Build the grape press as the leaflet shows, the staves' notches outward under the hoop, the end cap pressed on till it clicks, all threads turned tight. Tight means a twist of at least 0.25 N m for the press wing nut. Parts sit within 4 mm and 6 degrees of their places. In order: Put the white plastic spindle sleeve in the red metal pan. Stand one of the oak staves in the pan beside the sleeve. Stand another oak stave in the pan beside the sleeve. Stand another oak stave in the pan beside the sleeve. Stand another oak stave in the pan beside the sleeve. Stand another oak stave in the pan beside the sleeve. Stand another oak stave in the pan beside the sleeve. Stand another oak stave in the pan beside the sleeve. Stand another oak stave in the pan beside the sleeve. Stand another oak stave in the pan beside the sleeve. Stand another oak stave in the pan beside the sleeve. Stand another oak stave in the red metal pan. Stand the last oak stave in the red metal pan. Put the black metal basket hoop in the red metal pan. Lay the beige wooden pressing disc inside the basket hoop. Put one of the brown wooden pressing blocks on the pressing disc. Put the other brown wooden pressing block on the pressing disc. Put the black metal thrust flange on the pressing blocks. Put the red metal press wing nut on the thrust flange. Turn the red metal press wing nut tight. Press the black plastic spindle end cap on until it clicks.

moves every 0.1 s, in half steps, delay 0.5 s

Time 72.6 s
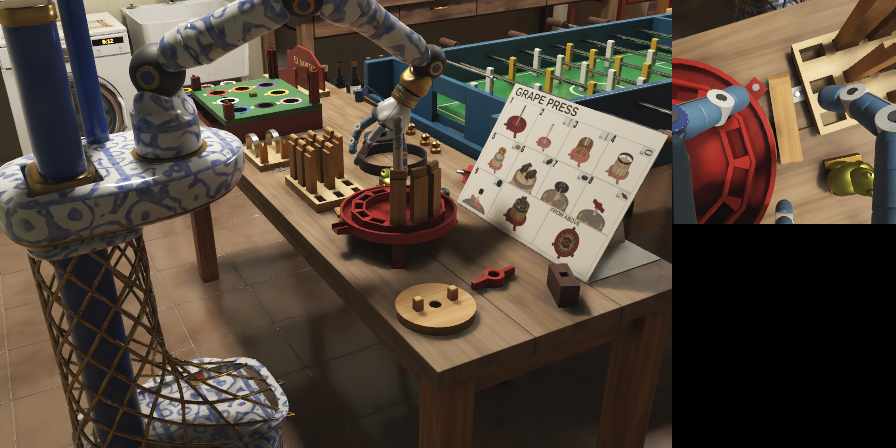C526 R506640622440580489524530592104t500462646i532519646m409553633e479547602

R497522498
R492512497
R488504496
R482500495
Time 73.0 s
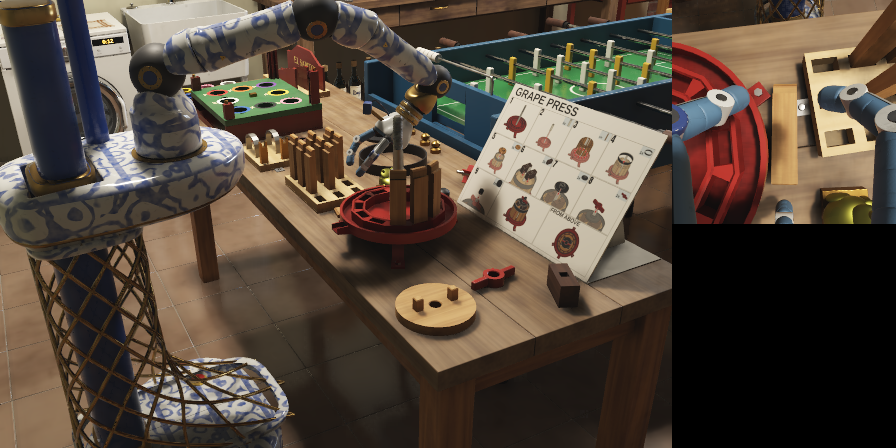C526 R506648622434573480509534594104t500462646i532519646m409553633e484558607

R480498494
R477498494
R476500493
R474500492
